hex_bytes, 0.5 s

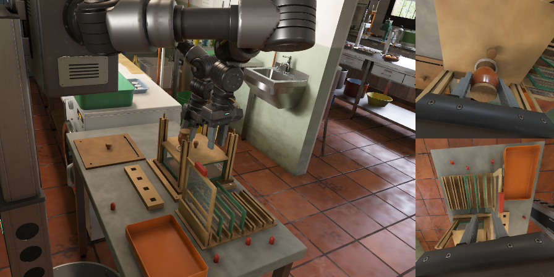R 82 454 884, 0 100 0, -77 0 -64, 30. L -14 582 1152, -21 97 -12, 50 0 -87, 55. Base. Camera 762, 6 45 89, 99 -12 0

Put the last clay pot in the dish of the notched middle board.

800800800800800800BA381C80E8B3800800800977800800800
